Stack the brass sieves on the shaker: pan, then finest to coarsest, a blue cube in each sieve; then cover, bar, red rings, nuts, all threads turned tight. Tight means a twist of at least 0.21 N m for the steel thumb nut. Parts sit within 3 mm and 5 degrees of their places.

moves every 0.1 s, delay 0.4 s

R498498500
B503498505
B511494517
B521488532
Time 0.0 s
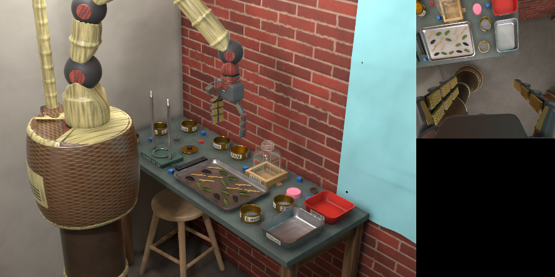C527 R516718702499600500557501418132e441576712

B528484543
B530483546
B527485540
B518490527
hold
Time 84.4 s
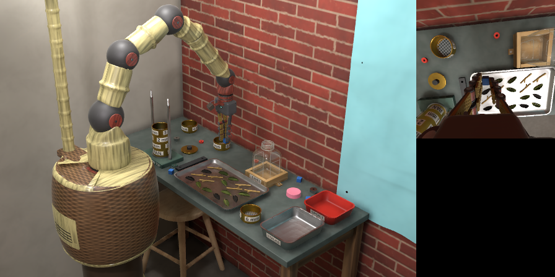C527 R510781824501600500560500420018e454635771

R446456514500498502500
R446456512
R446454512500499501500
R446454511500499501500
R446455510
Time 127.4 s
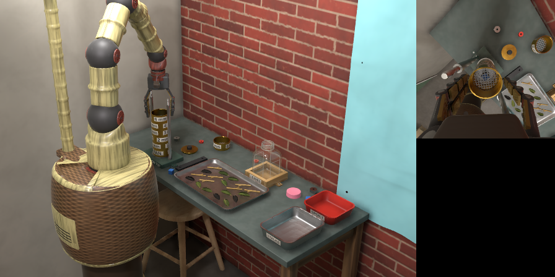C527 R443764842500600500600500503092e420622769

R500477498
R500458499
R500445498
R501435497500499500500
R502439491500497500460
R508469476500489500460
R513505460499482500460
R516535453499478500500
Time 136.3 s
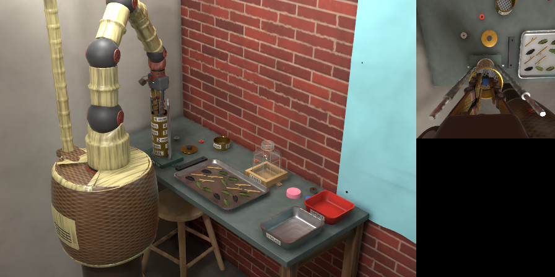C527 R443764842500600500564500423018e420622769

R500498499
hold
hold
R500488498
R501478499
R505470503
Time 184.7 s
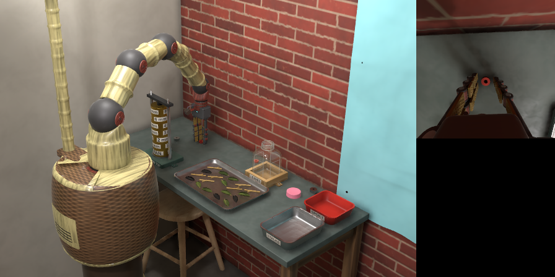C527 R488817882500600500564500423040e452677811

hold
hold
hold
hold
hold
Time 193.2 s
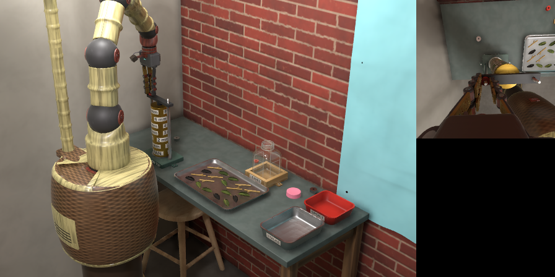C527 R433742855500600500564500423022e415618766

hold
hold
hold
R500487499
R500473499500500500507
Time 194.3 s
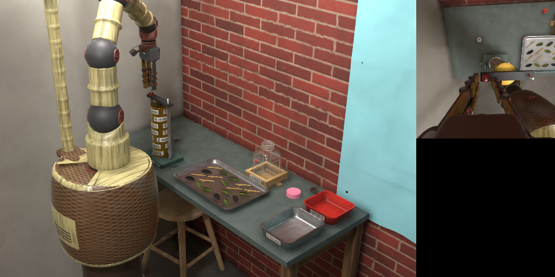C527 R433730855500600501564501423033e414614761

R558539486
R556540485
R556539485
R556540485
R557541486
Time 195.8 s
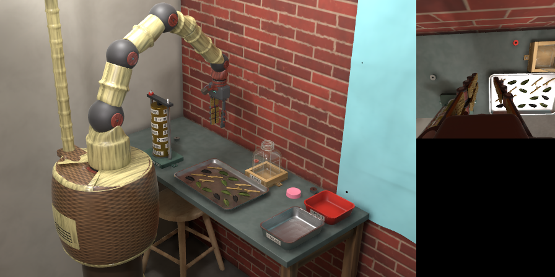C527 R514779841498600500564501423040e461645780

R550536488
R539527490
R526518493
R512507497
R503502498500500498500
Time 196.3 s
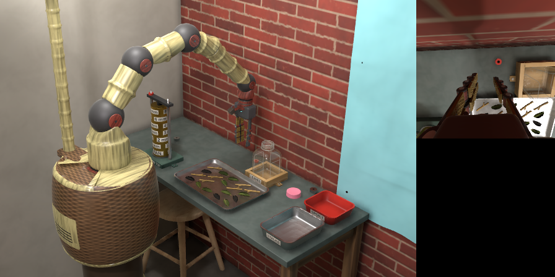C527 R542799835498600500564501423040e480666781

hold
hold
hold
hold
R499506499
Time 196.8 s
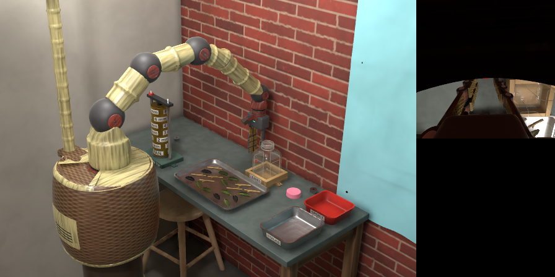C527 R551806833500600501564501423040e485672781

R499513500
R499519500
R500518500
R499515499
R499511499
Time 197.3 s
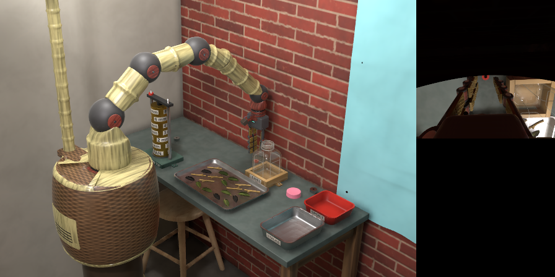C527 R551809833500600500564500423040e485674782

R499505499
hold
hold
R500498499500500500471
hold
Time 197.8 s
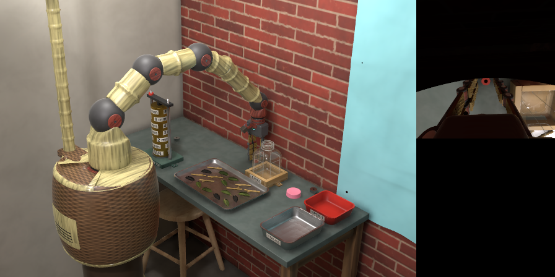C527 R551817833500600500564500423040e487679783

hold
hold
hold
hold
hold
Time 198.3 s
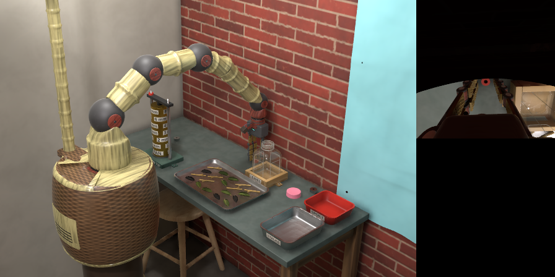C527 R552817833500600500564500423040e487679783

hold
hold
hold
hold
hold
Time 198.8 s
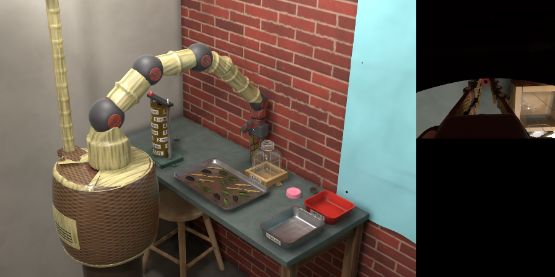C527 R551817833500600500564500423021e487679783

hold
hold
R498498499
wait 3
R500487500
R499475500
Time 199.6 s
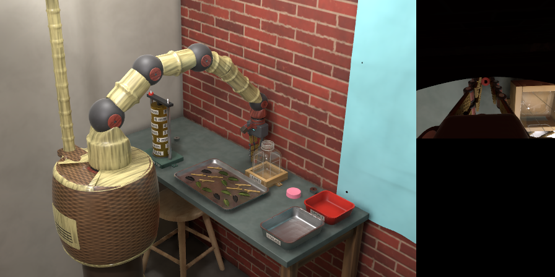C527 R551817833500600500564500423020e487679783

R495461499
R487457497
R476453498
R465452498
R454452497
R448453496
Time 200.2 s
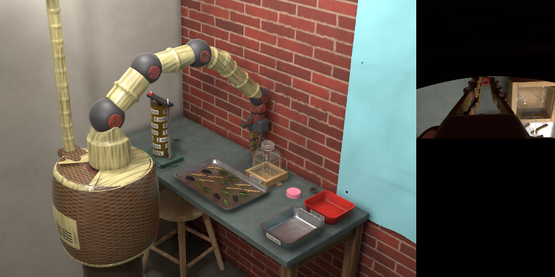C527 R551809833500600501564500423020e485673782

R446453496
R446453496
R446454497
R445455497
R445455497
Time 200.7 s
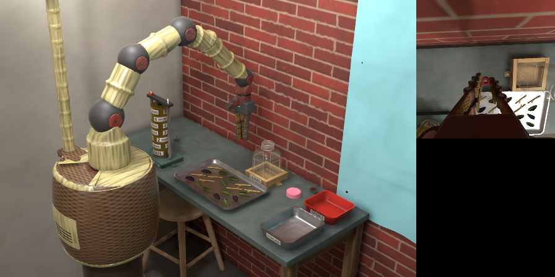C527 R530783832501600501564500423020e466645775

R444455497
R444455498
R444456498
R444457499
R443457499
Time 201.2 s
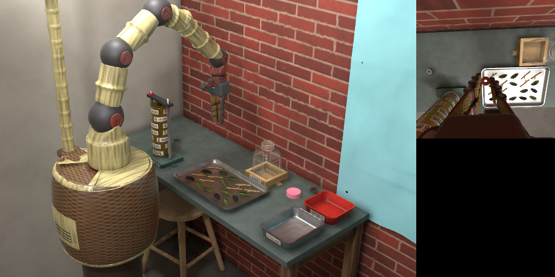C527 R503761830501600501564500423020e444626766

R443458499
R443461499
R448470499
R456482499
R471499499
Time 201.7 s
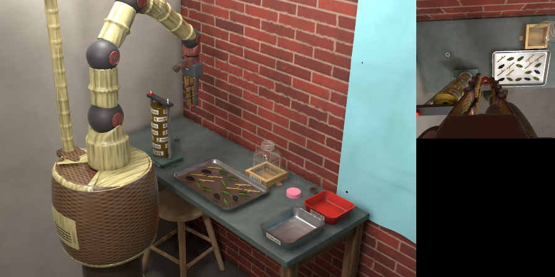C527 R475740830501600500564499423020e424614752

R486512500
R496512500
hold
hold
R499498497
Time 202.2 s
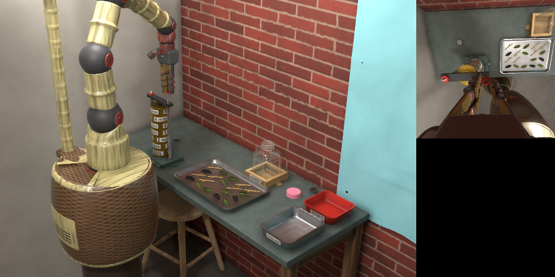C527 R454732830501600500564499423020e416611746

hold
hold
hold
R501499499
hold
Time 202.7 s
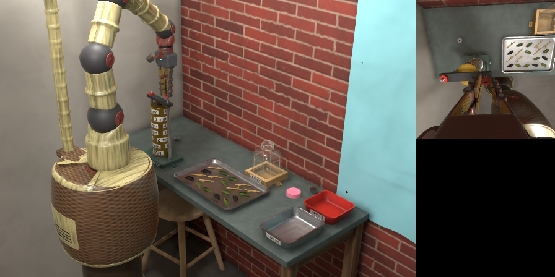C527 R453734830500600500564500423020e416611747

hold
hold
R500500498
R501502498
R501504499
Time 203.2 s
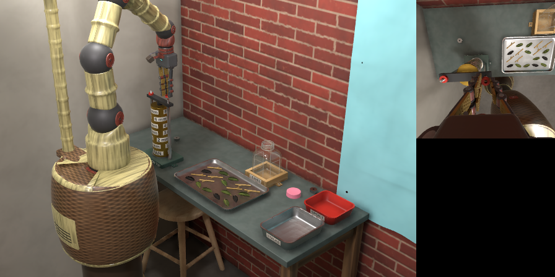C527 R453734830500600500564500423020e417611747

R501504499
R500505499
R500505498
R500498498
hold
hold
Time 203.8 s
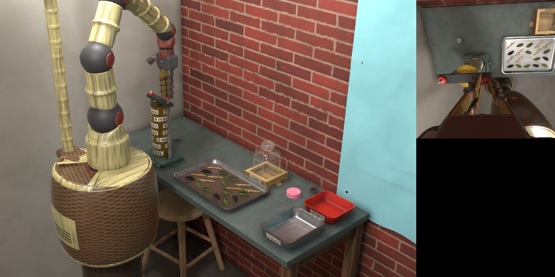C527 R454736830500600500564500423020e417612748

hold
hold
hold
R501500499
hold
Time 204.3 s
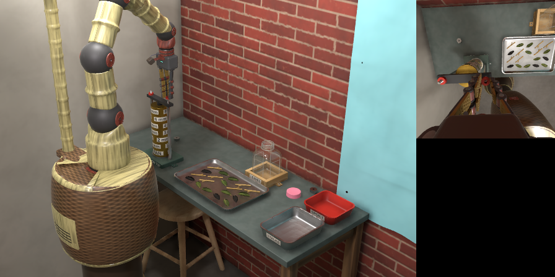C527 R454736830500600500564500423020e417612748

R500500499
hold
R499500499
hold
R499500498
R499500497
R500500497
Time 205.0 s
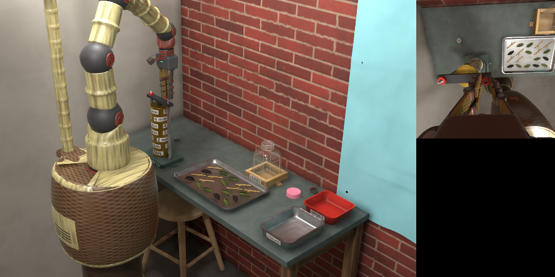C527 R454736830500600500564500423020e417612748

R501498497
hold
R502498498
R501498499
R501498500
hold
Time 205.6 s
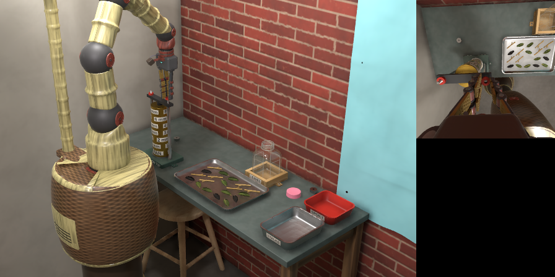C527 R454737830500600500564500423020e417612748

R500499499
hold
hold
R500499498
R500502498
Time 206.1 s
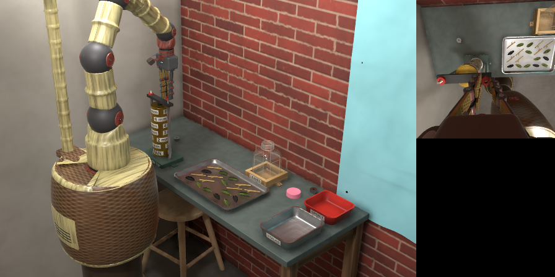C527 R454737830500600500564500423020e417612748

R499504498
R499505498
R500504498
R500504498
R500504498
R500505499
R500504499
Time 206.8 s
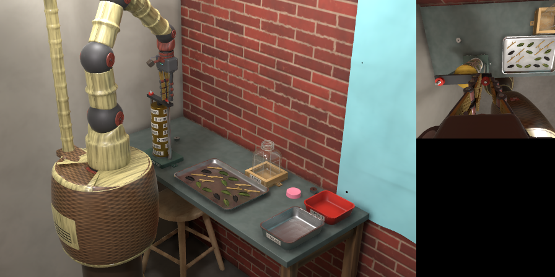C527 R454739830500600500564500423020e418613749

hold
hold
R500500498500500500513
hold
hold
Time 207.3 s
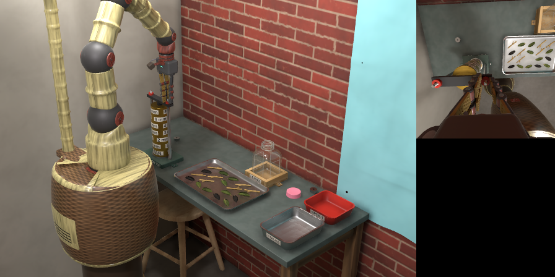C527 R454742830500600500564500423020e418613750

hold
hold
hold
hold
hold
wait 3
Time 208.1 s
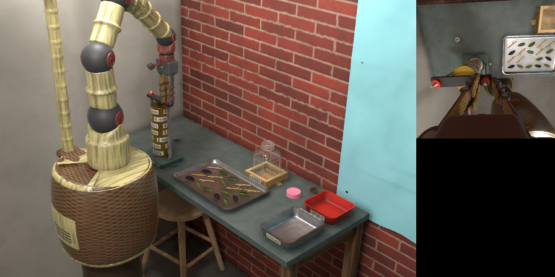C527 R454742830500600500564500423033e418613750

hold
R499498498
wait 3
R500485498
R500473499501498500513
R502466503501489500500
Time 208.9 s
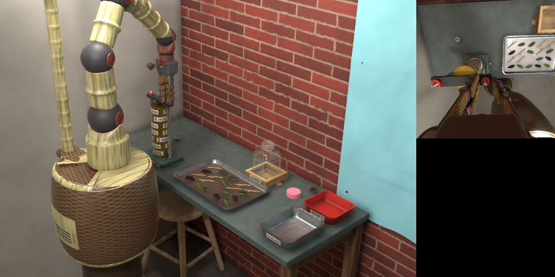C527 R454742830500600500564500423033e418613750

R503472509500477500500
R505490529499467500500
R507511548499461500500
R508529558499458500500
R507535558500457500500
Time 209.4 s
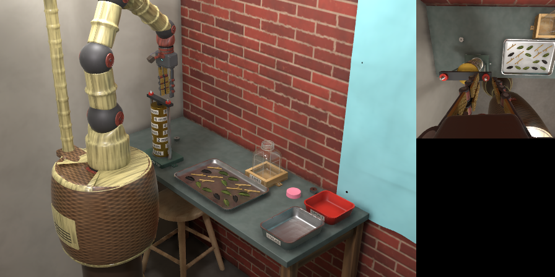C527 R454731831500600501575500434033e417611747

R505540552501458500500
R503544545501458500500
R502549540502458500500
R501554538502457500500
R499559535502458500500
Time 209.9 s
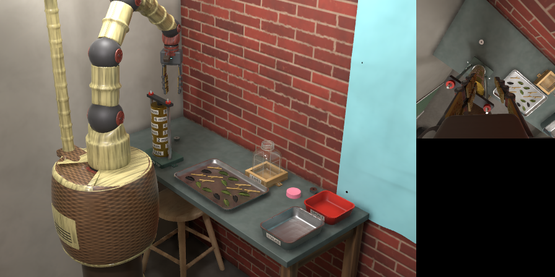C527 R457744858499600498600501499046e425622773

R498563532501458499500
R499564529501459499500
R499563526502462500500
R499557520502470500500
R499551513502480500500
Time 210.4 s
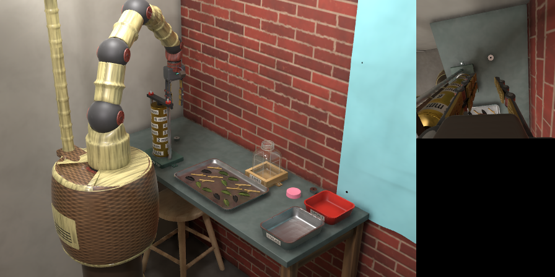C527 R458769876499600498580502560046e430637792

R499539506502489500500
R500529502502495500500
R500515500
hold
hold
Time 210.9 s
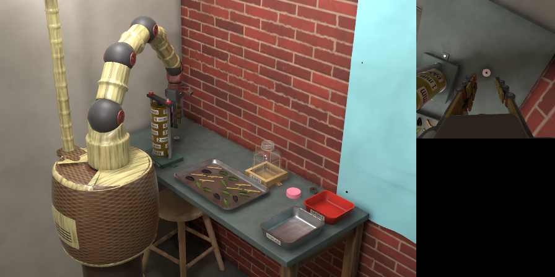C527 R457800887499600499538502593046e434662810

hold
R499507498
R499516497500500499500
R499521496
R500518498
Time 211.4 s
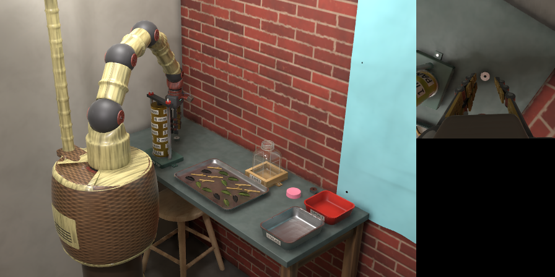C527 R457804887500600500537500593046e434665811

R500515498
R500513498
R500506499
hold
R500498499
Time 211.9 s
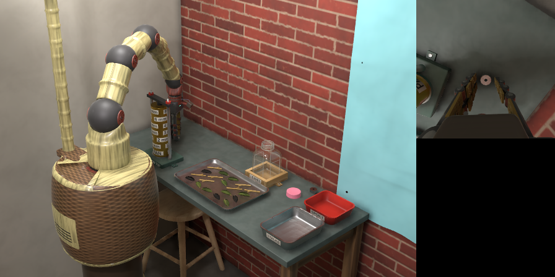C527 R457813887500600499537501593046e435669814

R500498498500500500472
hold
hold
hold
hold
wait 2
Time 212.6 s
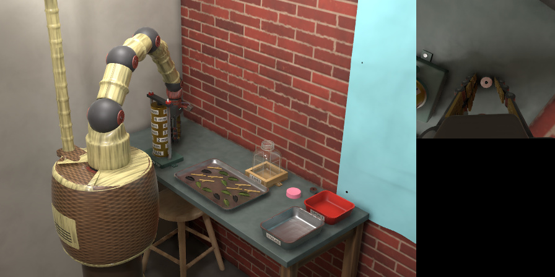C527 R457816887500600499537500593046e435672815

hold
hold
hold
hold
hold
hold
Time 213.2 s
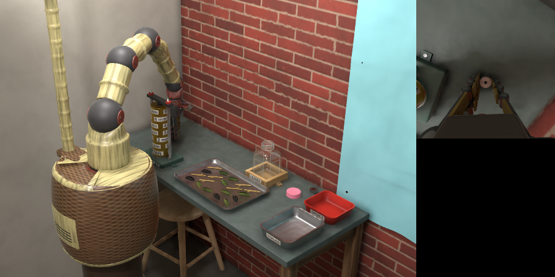C527 R457816887500600499537500593027e435672815

hold
R500487499
R500474499
R500459499
R499454497500499500500
R498451496500496500500
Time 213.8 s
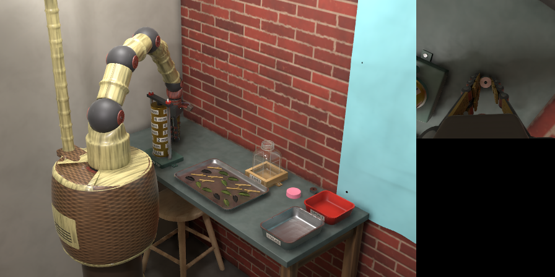C527 R457816887500600499537500593027e435671814

R496451493500492500500
R492447489499486500500
R488441483499479500500
R484436478499472500500
R482435474499467501500
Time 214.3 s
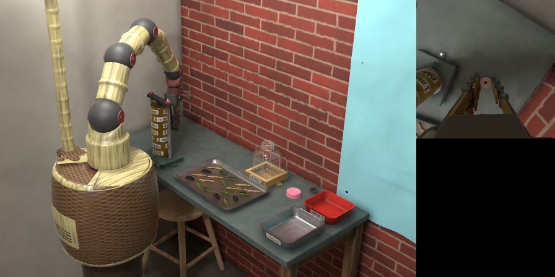C527 R457796886501600500533499594027e432656807

R481435472499464501500
R481436473499464501500
R480436473499464500500
R479436472499464500500
R478437471499463500500
